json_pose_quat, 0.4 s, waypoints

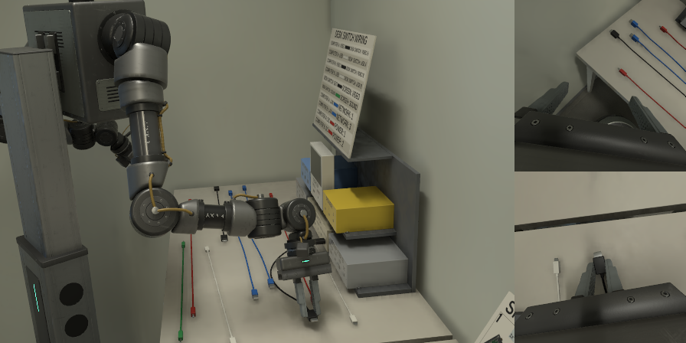R 228 -612 834, -18 -39 -91, -91 42 0, 19. L 333 319 929, 62 0 -79, 0 -100 0, 110. Base. Camera -509 -1403 1486, 58 76 -29, 78 -62 -5
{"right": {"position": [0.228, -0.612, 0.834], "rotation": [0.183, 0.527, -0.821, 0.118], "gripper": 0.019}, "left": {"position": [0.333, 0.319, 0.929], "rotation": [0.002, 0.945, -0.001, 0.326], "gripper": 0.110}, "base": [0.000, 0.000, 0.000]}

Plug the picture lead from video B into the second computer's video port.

{"right": {"position": [0.276, -0.548, 0.874], "rotation": [0.152, 0.698, -0.682, 0.155], "gripper": 0.000}, "left": {"position": [0.333, 0.320, 0.929]}}
